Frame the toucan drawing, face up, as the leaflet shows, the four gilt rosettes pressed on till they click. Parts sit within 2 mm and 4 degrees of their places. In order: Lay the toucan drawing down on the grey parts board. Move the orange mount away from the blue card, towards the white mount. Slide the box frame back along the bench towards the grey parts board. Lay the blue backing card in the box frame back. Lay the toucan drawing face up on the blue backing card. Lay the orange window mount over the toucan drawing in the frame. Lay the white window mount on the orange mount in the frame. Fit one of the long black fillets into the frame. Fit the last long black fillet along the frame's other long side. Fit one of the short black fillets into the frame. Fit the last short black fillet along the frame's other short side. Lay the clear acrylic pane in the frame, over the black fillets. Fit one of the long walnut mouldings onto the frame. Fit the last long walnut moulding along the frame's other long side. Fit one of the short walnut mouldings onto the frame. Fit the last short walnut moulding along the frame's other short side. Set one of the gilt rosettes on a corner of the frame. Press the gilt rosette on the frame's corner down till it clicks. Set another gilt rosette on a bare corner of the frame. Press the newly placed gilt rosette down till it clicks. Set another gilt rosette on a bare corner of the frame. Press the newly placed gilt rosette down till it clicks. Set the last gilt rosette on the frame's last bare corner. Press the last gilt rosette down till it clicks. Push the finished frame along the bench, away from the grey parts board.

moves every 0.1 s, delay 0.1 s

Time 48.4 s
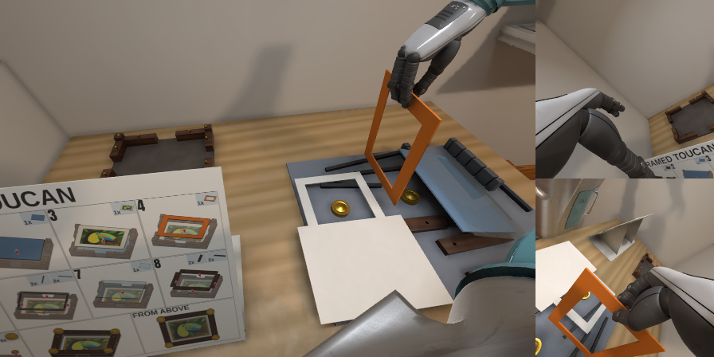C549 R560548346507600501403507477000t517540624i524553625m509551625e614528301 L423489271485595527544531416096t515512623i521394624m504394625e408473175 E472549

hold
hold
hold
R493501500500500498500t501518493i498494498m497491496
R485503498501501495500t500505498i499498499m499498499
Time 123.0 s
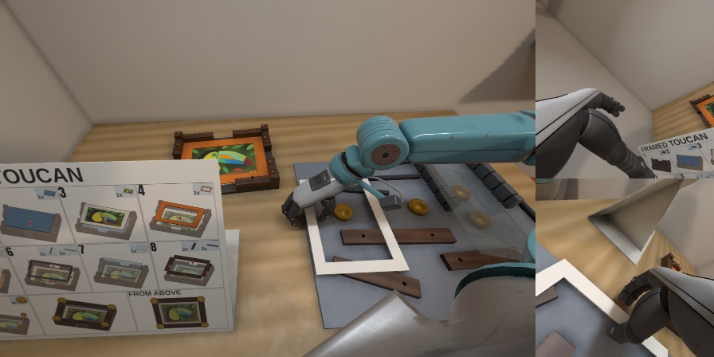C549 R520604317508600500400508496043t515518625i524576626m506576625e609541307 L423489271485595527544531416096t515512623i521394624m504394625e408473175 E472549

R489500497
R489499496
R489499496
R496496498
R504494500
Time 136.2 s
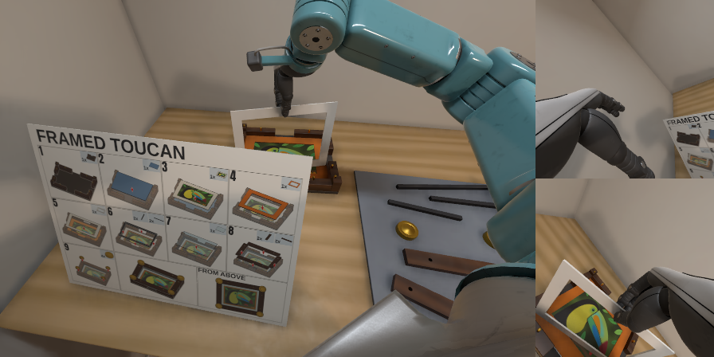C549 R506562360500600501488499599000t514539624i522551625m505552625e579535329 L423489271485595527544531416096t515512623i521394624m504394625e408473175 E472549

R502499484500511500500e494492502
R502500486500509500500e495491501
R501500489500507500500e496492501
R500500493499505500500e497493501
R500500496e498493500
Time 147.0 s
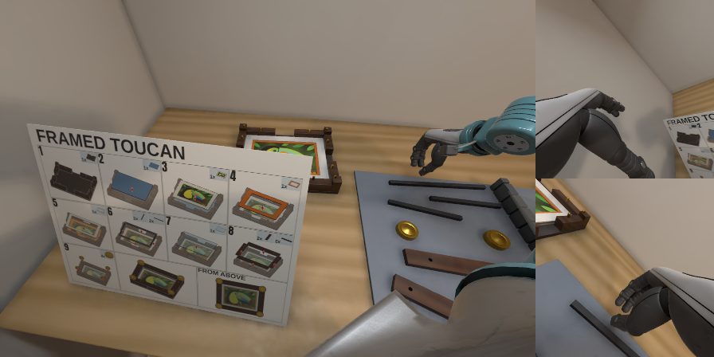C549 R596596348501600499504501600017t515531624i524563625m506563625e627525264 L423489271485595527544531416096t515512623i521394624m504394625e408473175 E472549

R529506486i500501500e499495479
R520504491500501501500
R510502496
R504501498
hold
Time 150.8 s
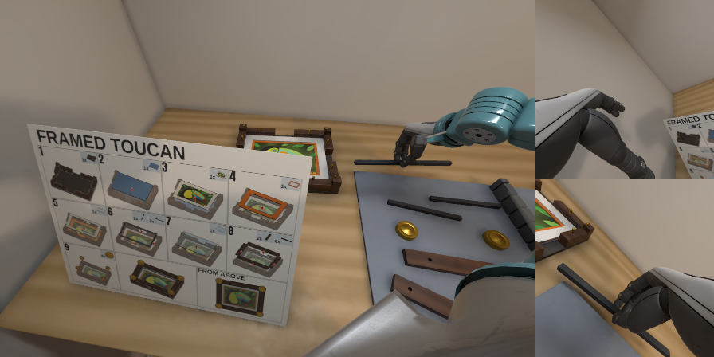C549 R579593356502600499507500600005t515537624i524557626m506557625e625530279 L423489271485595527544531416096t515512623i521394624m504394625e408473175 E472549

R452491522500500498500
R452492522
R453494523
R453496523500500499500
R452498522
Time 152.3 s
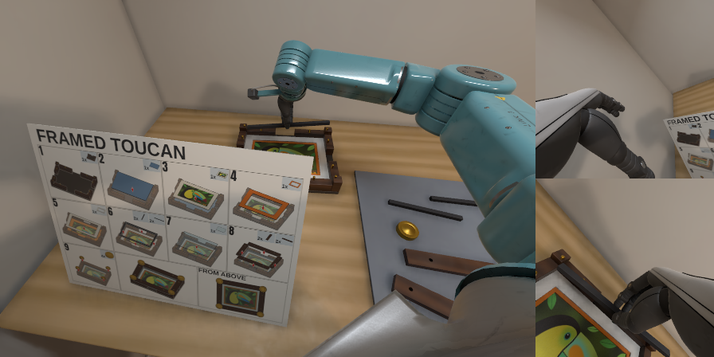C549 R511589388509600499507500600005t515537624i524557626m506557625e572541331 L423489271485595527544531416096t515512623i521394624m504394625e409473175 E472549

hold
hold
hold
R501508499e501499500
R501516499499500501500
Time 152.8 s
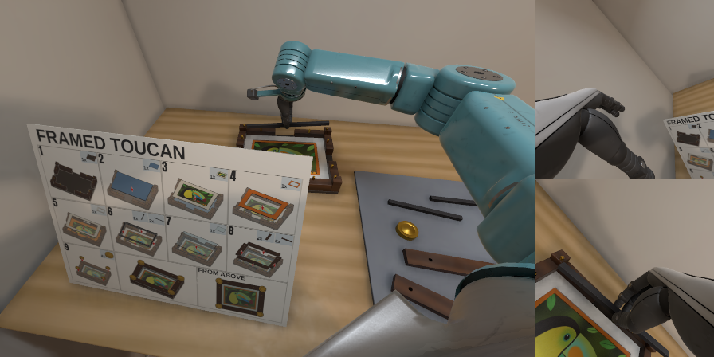C549 R511589388508600500507500600005t515537624i524557625m506557625e571541331 L423489271485595527544531416096t515512623i521394624m504394625e408473175 E472549

R500518500
R499515500500500501500
R496510500
R494506500500500501500
R496506500500500503500
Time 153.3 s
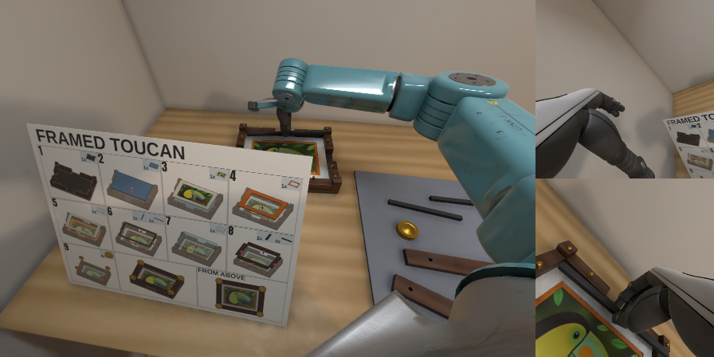C549 R510597388507600499507500600005t515537624i524557625m506557625e571543331 L423489271485595527544531416096t515512623i521394624m504394625e408473175 E472549

R500507500500500505500
R502507500500500506500
R502506500500500506500
R502505502
R502503504
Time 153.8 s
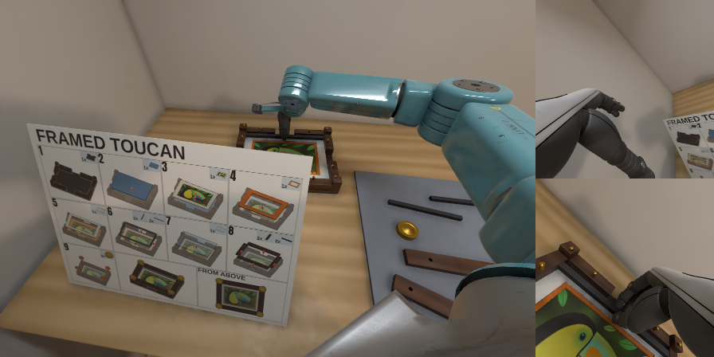C549 R510600388498600499507501600005t515536624i524556625m506557625e574545329 L423489271485595527544531416096t515512623i521394624m504394625e408473175 E472549

R501501505
R500500505
hold
hold
hold
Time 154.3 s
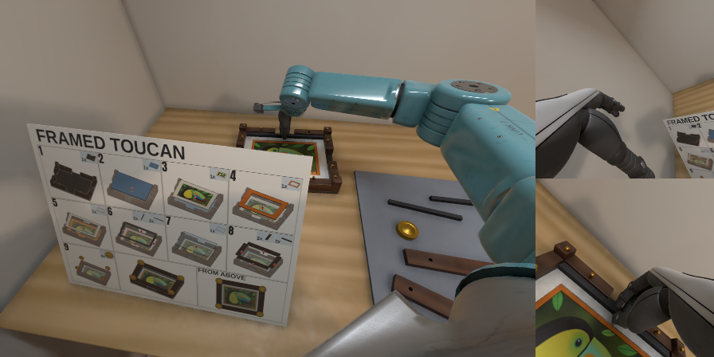C549 R510601390498600499507501600005t515537624i524557625m506557625e573545330 L423489271485595527544531416096t515512623i521394624m504394625e408473175 E472549

R501500500
hold
hold
R500500500
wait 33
Rt501513495i498492497m500495498
hold
hold
hold
Rt500508498i499495499m500497499
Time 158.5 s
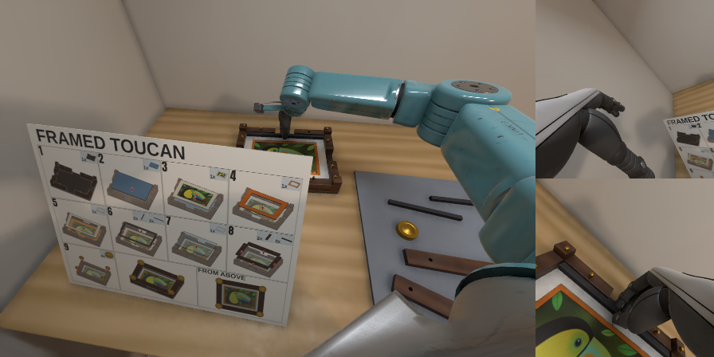C549 R510601390498600499507501600005t515537624i523557625m506557625e574545330 L423489271485595527544531416096t515512623i521394624m504394625e408473175 E472549

Rt500502500i500499500m500499500
Rt500499500i500501500m500501500
Rt500499500i500502500m500502500
Rt500498500i500502500m500502500
Rt500498500i500503500m500503500
Rt500494500i500505500m500506500
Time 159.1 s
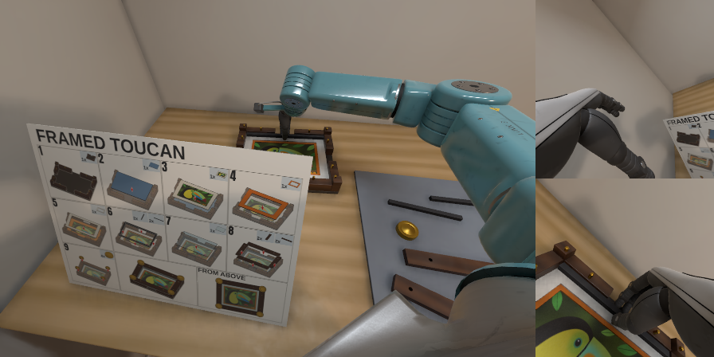C549 R510601390498600499507501600010t515534625i523559626m506559625e574545330 L423489271485595527544531416096t515512623i521394624m504394625e408473175 E472549

Rt500495500i500505500
hold
hold
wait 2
R500499500
R500495500
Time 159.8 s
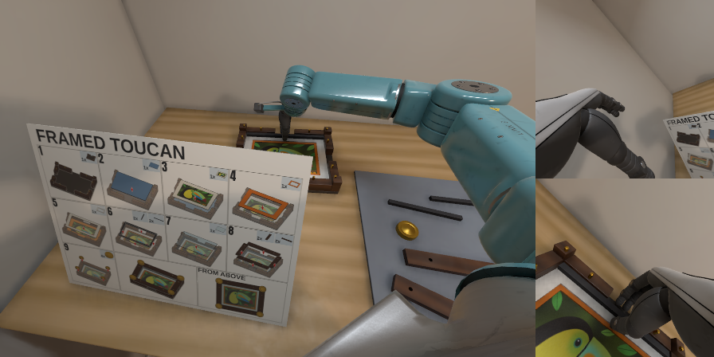C549 R510601390498600499507501600020t515529625i523564626m506565625e574545330 L423489271485595527544531416096t515512623i521394624m504394625e408473175 E472549

R500488500
R500479500
R500471500
R500465500
R500466500e501483501
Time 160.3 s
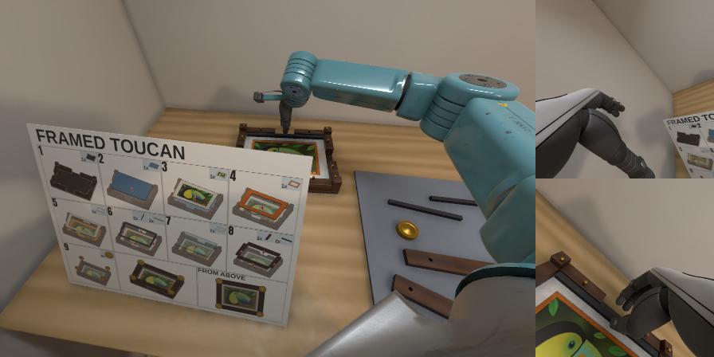C549 R510591390498600499507501600021t515529625i523564626m506565625e574541330 L423489271485595527544531416096t515512623i521394624m504394625e408473175 E472549

R500474500
R500484500
R500493500
hold
hold
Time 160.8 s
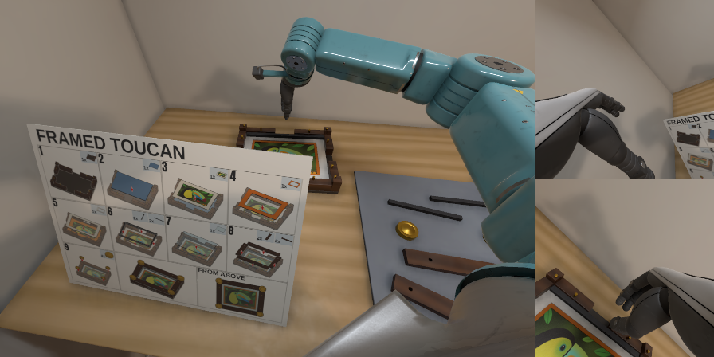C549 R510581390498600499507501600021t515529625i523564626m506565625e574537330 L423489271485595527544531416096t515512623i521394624m504394625e408473175 E472549

B499499498
B496495491
B491489479
B485483466
B479477454
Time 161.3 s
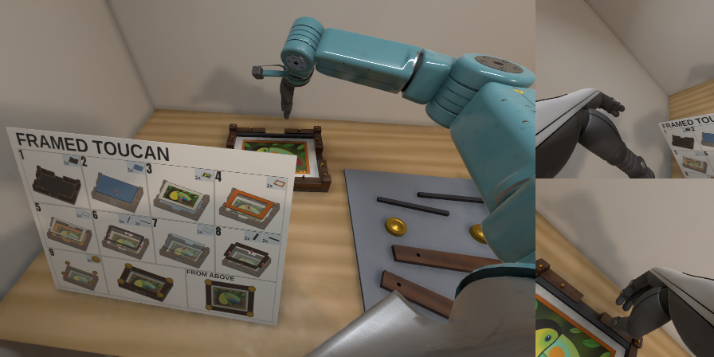C549 R511581390498600499507501600021t515529625i523564626m506565625e572537331 L423489271486595527544531416096t515512623i521394624m504394625e408473174 E472549

B474471443
B470467435
R501500500 B467465429
B465464426
B464463425
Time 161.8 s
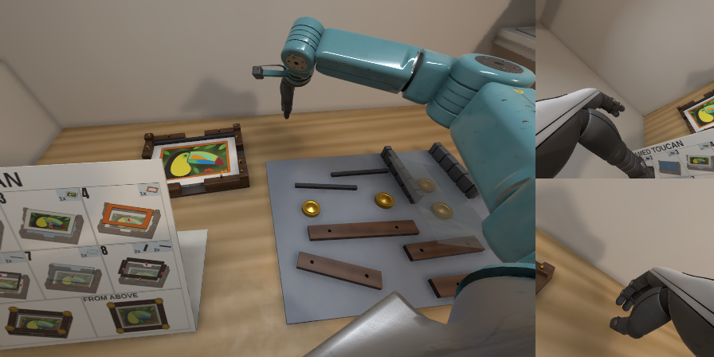C549 R510581390498600499507501600021t515529625i523564626m506565625e568537332 L423489271485595527544531416096t515512623i521394624m504394625e407473173 E472549

B465464426
B468466430
B471469436
B475473444
B479478455
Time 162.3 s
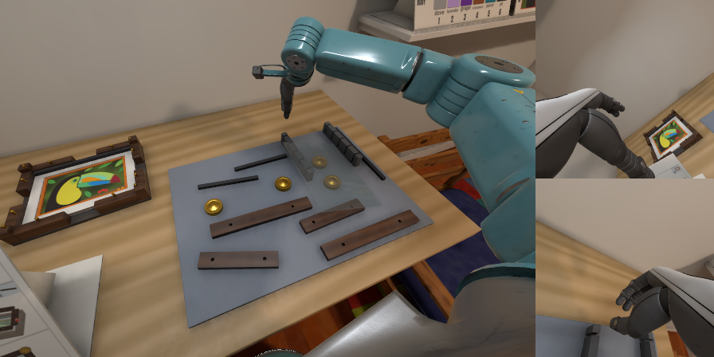C549 R510581390498600499507501600021t515529625i523564626m506565625e569537332 L423489271485595527544531416096t515512623i521394624m504394625e407473173 E472549

B485483467
B491489480
B497496492
hold
hold
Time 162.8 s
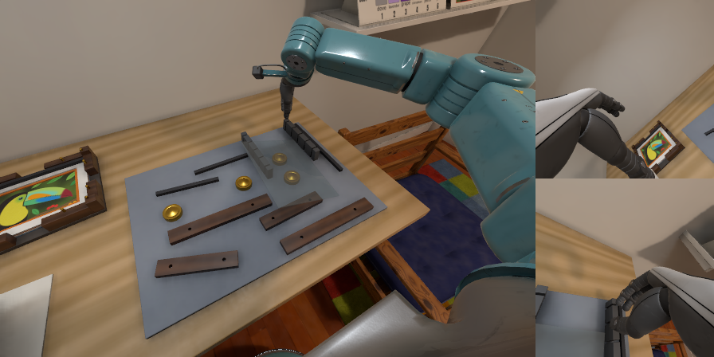C549 R510581390498600499507501600021t515529625i523564626m506565625e574537330 L423489271485595527544531416096t515512623i521394624m504394625e408473175 E472549

hold
hold
hold
hold
R502500499500497500500
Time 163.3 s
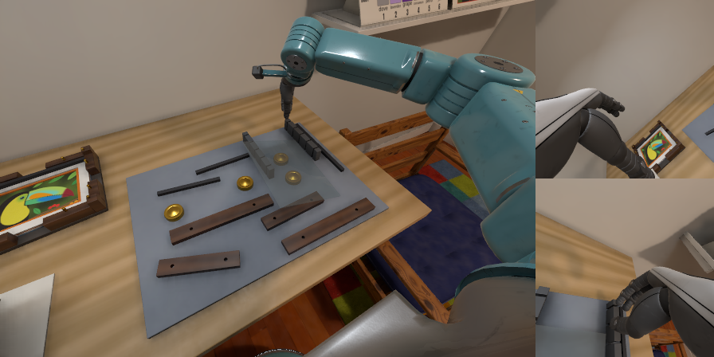C549 R510581390498600499507501600021t515529625i523564626m506565625e574537330 L423489271485595527544531416096t515512623i521394624m504394625e408473175 E472549

R504500497500493500500
R507500494500488500500
R510500492500484500500
R511500492500482500500
R512500492500482500500
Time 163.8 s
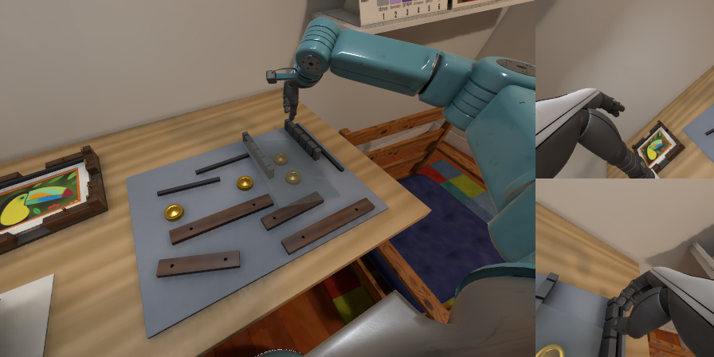C549 R514581387499600499487501599021t515529625i523564626m506565625e580537328 L423489271485595527544531416096t515512623i521394624m504394625e408473175 E472549

R511500492500482500500
R511500492500482500500
R511500492500482501500
R512500492500481501500
R512500492500481500500
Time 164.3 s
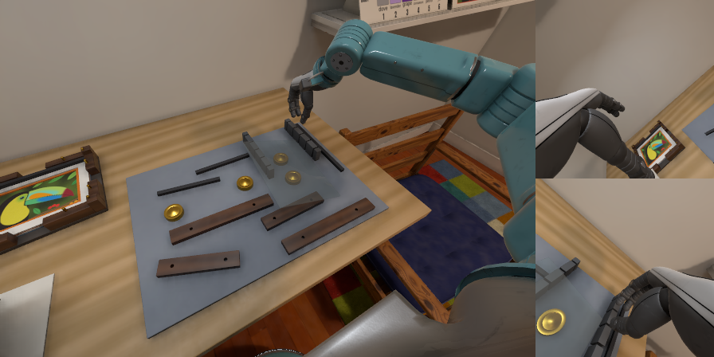C549 R520581383499600499455500590021t515529625i523564626m506565625e591538323 L423489271486595527544531416096t515512623i521394624m504394625e408473175 E472549

R511500491500482500500
R511500491500482500500
R511500492500481500500
R511501492500481500500
R511502492500482500500
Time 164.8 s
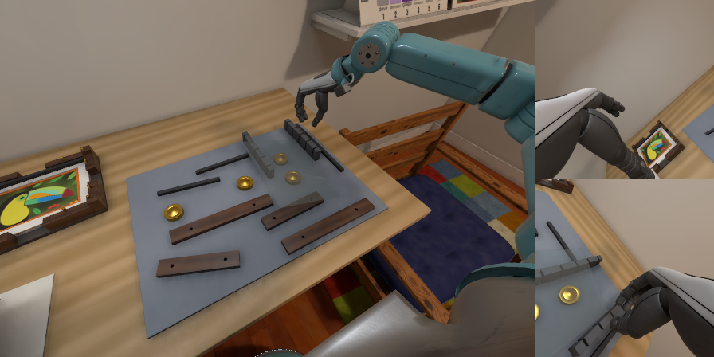C549 R525581379499600499428500569021t515529625i523564626m506565625e599537317 L423489271485595527544531416096t515512623i521394624m504394625e408473175 E472549

R511504492500482500500
R510505493500481500500
R510506493500481500500
R510507492500482499500
R510507493500482500500e502498498
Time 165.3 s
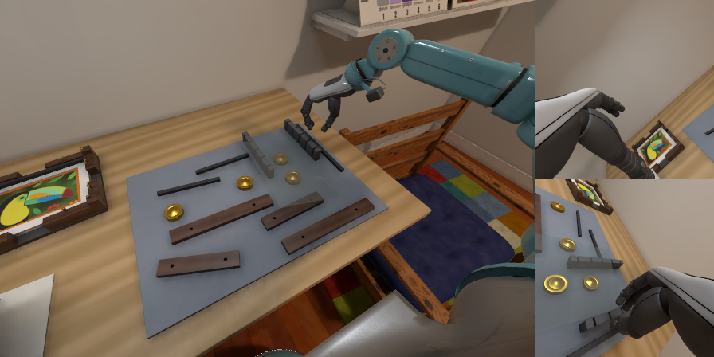C549 R531583375499600499409499541021t515529625i523564626m506565625e602538315 L423489271485595527544531416096t515512623i521394624m504394625e408473175 E472549

R510507493500481500500
R510507493500481500500
R509508492500481499500
R509507493500482499500
R510507493500482500500
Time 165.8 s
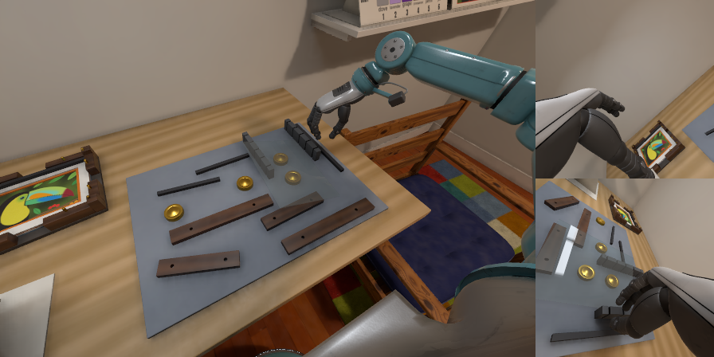C549 R536587371500600499400500508021t515529625i523564626m506565625e602538315 L423489271485595527544531416096t515512623i521394624m504394625e408473175 E472549

R510507493500481500500
R510508493500481500500
R509508493500482500500
R510507492500482499500
R509508493500483499500
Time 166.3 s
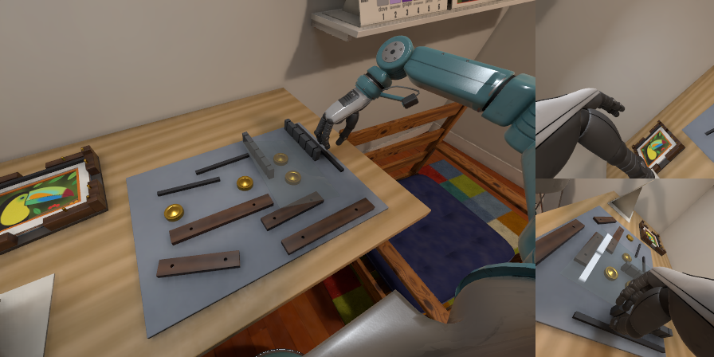C549 R542591366500600500404500471021t515529625i523564626m506565625e600541316 L423489271485595527544531416096t515512623i521394624m504394625e408473175 E472549

R508510494500484500500
R506513496500488500500
R504514497500493499500
R502512498500496499500
R501508499
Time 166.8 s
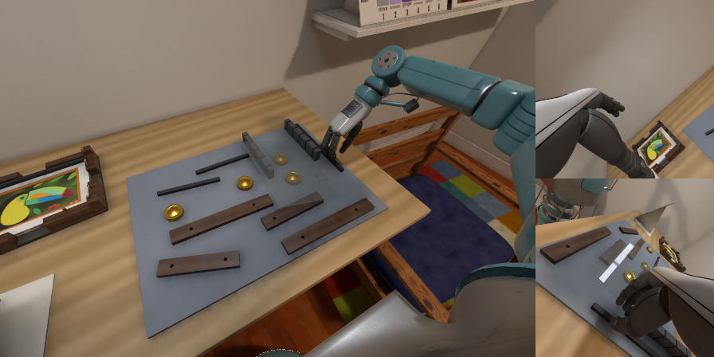C549 R545597364500600500411500454021t515529625i523564626m506565625e598543318 L423489271485595527544531416096t515512623i521394624m504394625e408473175 E472549

hold
hold
hold
R499505500
R499511500
R500514500
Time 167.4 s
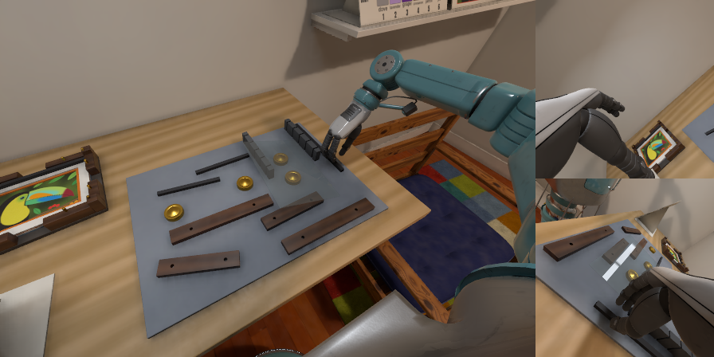C549 R545599364500600500412500453021t515529625i523564626m506565625e597544318 L423489271485595527544531416096t515512623i521394624m504394625e408473175 E472549

R500513500500500501500
R500508500
hold
hold
R500500500
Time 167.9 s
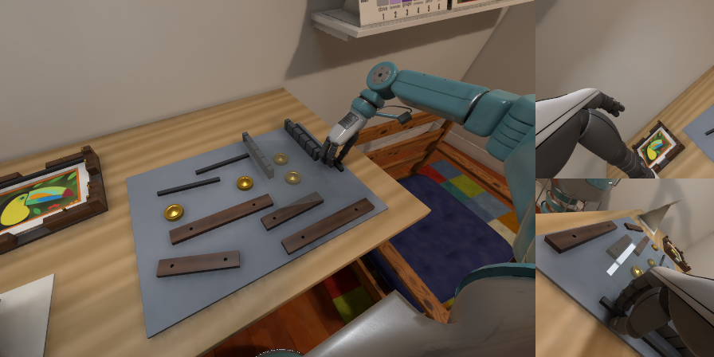C549 R545604364499600500412500453021t515529625i523564626m506565625e597545318 L423489271485595527544531416096t515512623i521394624m504394625e408473175 E472549

Rt500504500i501496500m500497500
Rt500507500i501494500m500495500
Rm500495500
Rt500506500i500494500m500494500
Rt500506500i500494500m500494500
Rt500506500m500494500
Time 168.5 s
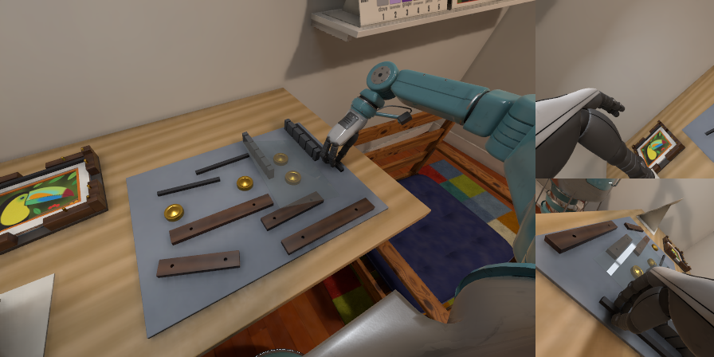C549 R545604364500600500412500453008t515535625i525557626m507558626e597545318 L423489271485595527544531416096t515512623i521394624m504394625e408473175 E472549

Rt500503499i499497499m500499499
Rt501508497i498495498m500497498
Rt501513495i498493497m499495497
Rt502516494i498492497m499494497
Rt502515495
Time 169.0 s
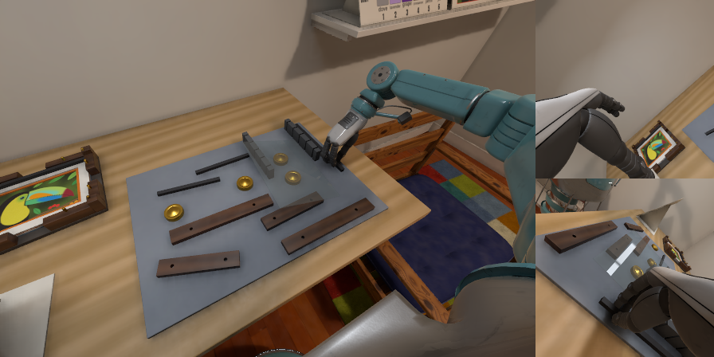C549 R545604364500600500412500453005t515536625i524556626m506557625e597545318 L423489271485595527544531416096t515512623i521394624m504394625e408473175 E472549

R501500497t502515495i498491497m500493497
R503500493
R507500487
R509500482
R511500480
